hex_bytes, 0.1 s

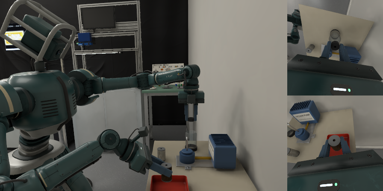R 56 375 657, 84 53 8, 9 0 -100, 32. L 201 308 975, 0 100 0, 99 0 -16, 27. Base. Camera 457, -1 20 98, 100 4 0

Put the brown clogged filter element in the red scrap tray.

7D780383A800800800FFF800800800800800800FFF800800800
